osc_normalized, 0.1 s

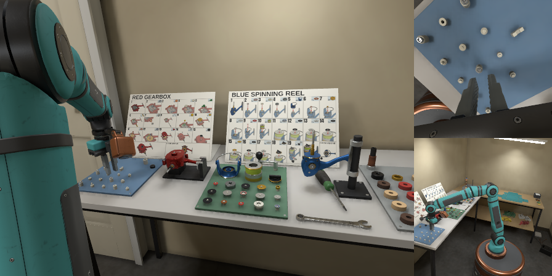R 643 389 52, 0 -1 -100, 94 -34 0, 17. Base. Camera -18 -216 430, 89 31 -33, 31 -95 -7

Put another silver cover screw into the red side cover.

[-0.002, 0.000, -0.003, 0.000, 0.001, -0.006, 0.68, 0.000, 0.000, 0.000]
